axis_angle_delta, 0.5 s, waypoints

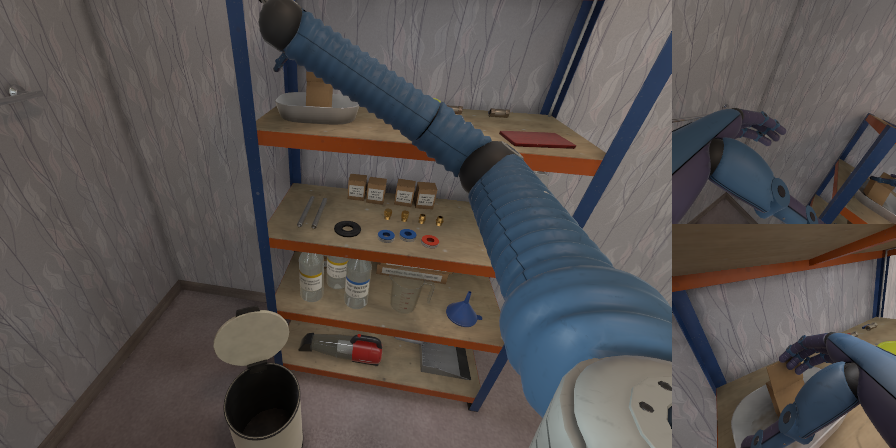R 882 -497 1296, 82 -15 -55, -8 -99 15, 103, tips 15 -18 141, 25 101 142, 6 100 142, -10 101 137. L 773 53 1414, 15 -93 -34, -99 -12 -12, 116, tips 15 27 139, 23 -111 142, 6 -111 142, -11 -111 137. Camera 92 -53 1407, 67 -49 -56, -58 -82 3

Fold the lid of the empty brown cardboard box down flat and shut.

right position: 1.3 -1.4 -2.3; rotation: 0.85 0.52 -0.07 0.3; gripper: 10.3; thumb: 0.0 0.0 0.0; index: -0.2 -0.1 0.0; middle: 0.0 0.0 0.0; ring: 0.0 0.0 0.0
left position: 0.1 0.0 -0.1
